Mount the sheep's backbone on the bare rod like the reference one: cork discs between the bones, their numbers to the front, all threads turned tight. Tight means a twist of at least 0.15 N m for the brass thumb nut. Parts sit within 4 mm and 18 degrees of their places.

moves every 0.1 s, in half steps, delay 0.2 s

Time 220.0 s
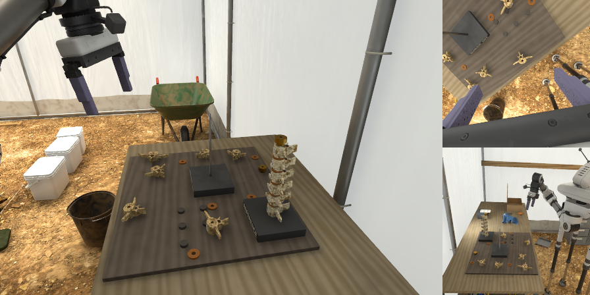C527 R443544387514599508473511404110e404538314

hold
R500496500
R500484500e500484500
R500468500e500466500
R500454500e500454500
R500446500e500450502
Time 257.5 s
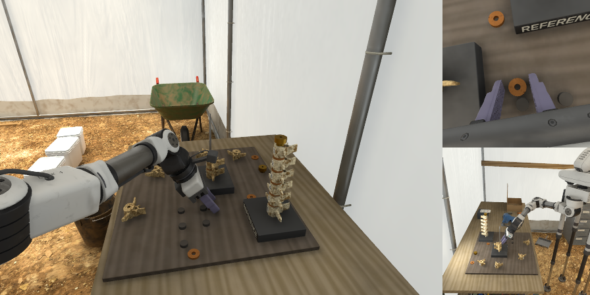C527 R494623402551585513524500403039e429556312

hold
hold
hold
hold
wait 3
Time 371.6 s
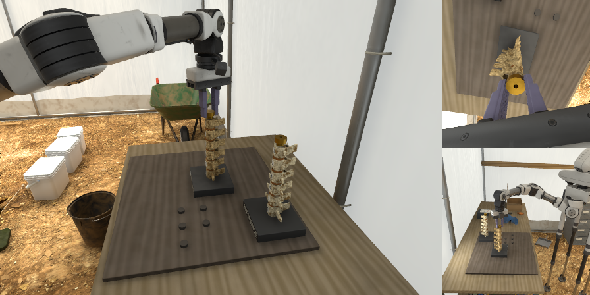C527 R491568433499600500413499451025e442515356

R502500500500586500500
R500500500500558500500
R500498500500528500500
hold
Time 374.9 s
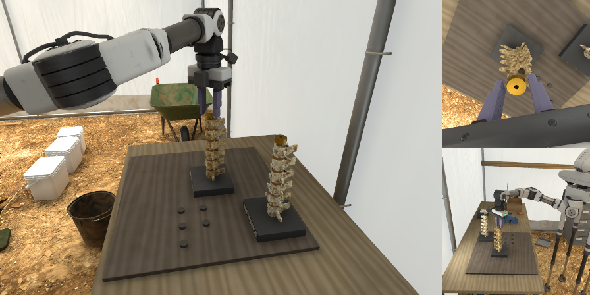C527 R491568432500600500588500453036e445523355

R500500498500394500500
R500500500500394498500
R500500502500394498500
R500500500500394500500
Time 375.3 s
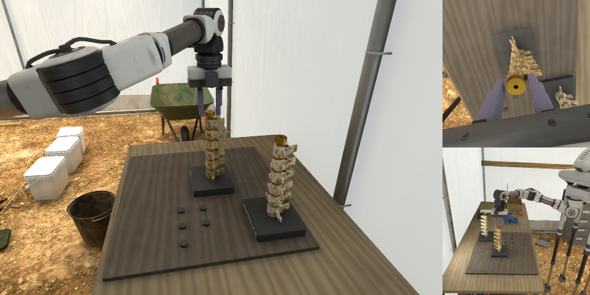C527 R491568433500600500592500539036e446526355

R500500500498394500500
R500500500498408500500
R500502500500434500500
R500502500500462500500
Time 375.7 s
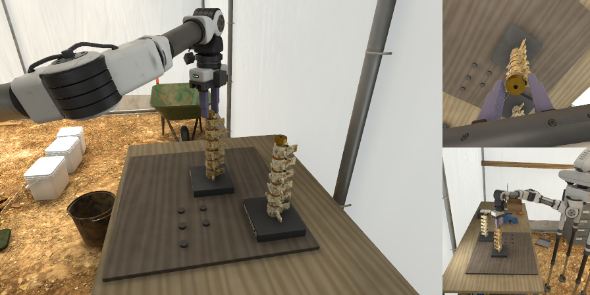C527 R491568433500600500541500591036e446528356

R500500500500484500500
R500500500
hold
R500500500500502500464
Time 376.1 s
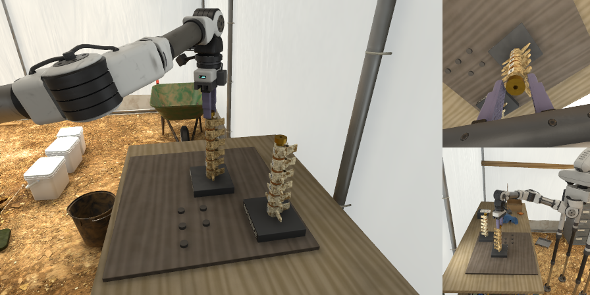C527 R491568433500600500525500597036e446528356

R500500500
R500500500500500500500
hold
hold
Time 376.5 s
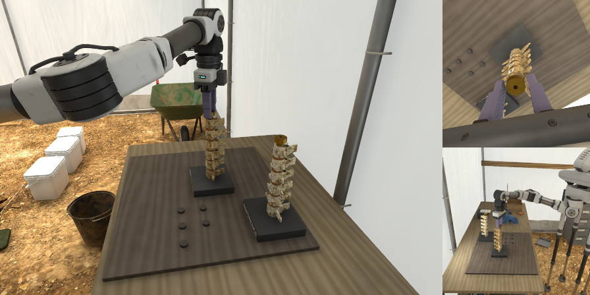C527 R491568432500600500525500597025e446528356

hold
R501500502500516500500e498488501
R501500502500544500500e493476496
R501500502500574500500
R501500502500598500500
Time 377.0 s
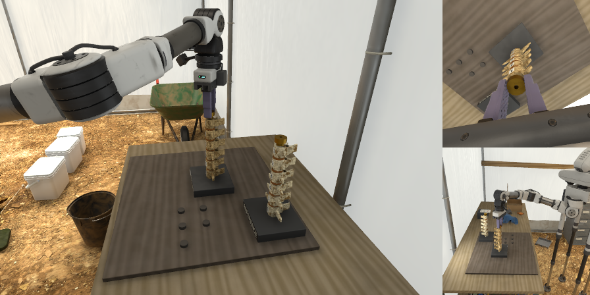C527 R491568432500600500533500594025e446526355

R500500502502610500500
R500500502502614500500
R500500502500614500500
R500500502500612500500
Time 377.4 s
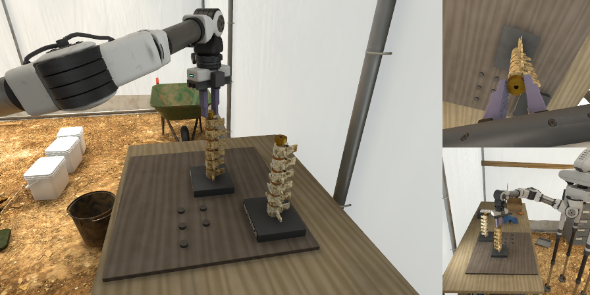C527 R491568432500600500587500549025e445523355

R500500502502612500500
R500500502502614500500
R500500502502614500500e498494500
R500500502502612500500
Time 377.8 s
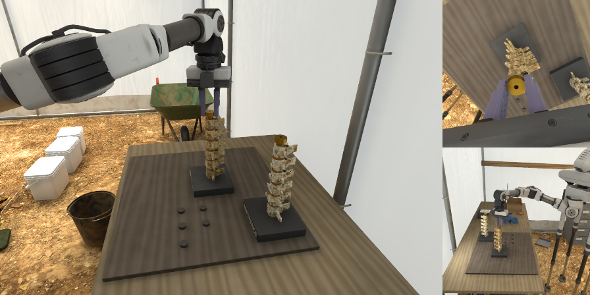C527 R491568432500600500598500478025e444521355

R500500502502612500500
R500500502502614500500
R500500502502614500500
R500500502502612500500
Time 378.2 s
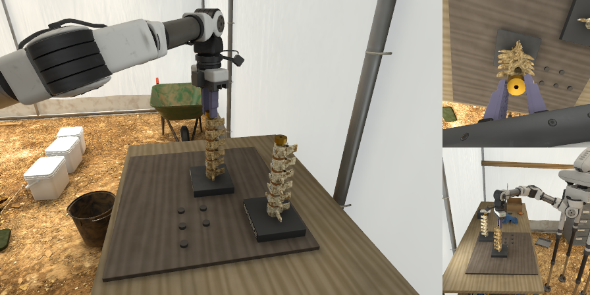C527 R491568432500600500550500413025e443518355

R500500502502612500500
R500500502502612500500e498490501
R500500502502614500500
R500500502502614500500e502506499
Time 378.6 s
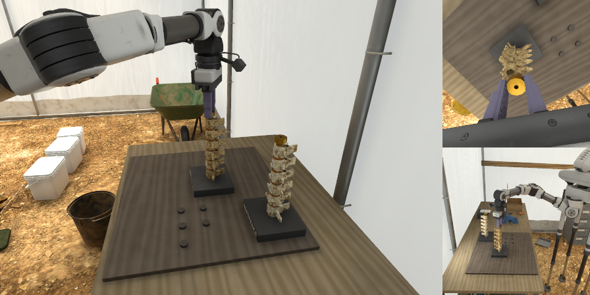C527 R491568432500600499459499409025e442514356

R500500502502612500500e505510497
R500500502502612500500
R500500502502604500500
R499500504502590500500
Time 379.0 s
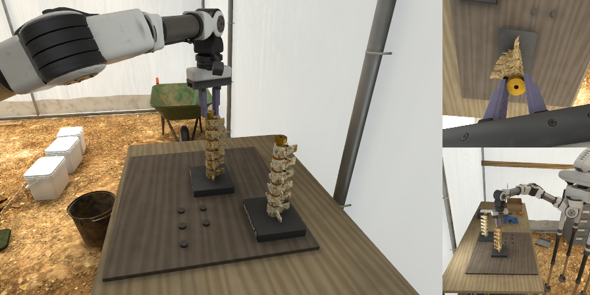C527 R491568432500600500405500469025e442514356

R499500504500562500500
R500498502500528500500
hold
hold
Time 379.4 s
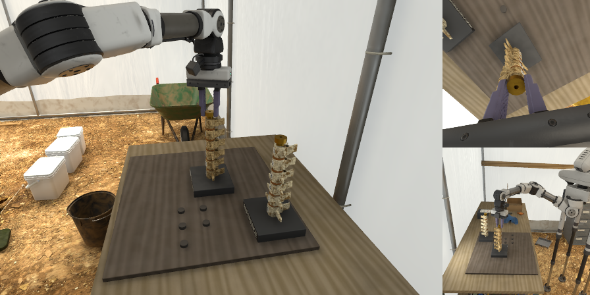C527 R491568432500600500403500522025e441511357

R500498502500500500511
hold
hold
hold
hold
